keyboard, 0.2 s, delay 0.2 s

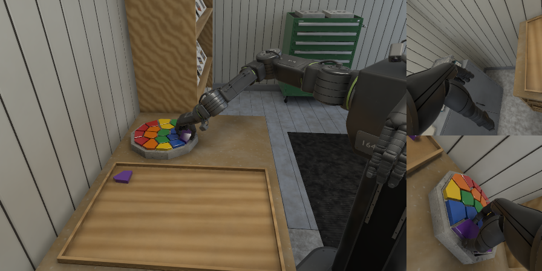R -75 537 909, -7 97 24, -94 -15 32, 21, tips 13 16 104, 13 61 105, 5 38 53, -9 35 47, -18 35 43. L 274 246 341, 0 100 0, 77 0 64, 81, tips 13 10 103, 18 -89 104, 3 -90 105, -11 -90 102, -24 -88 86. Base. Camera 586, -1 51 86, 100 1 0

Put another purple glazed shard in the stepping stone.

R> a1 r6 z3 thumb 0 -2 0 index 0 2 0
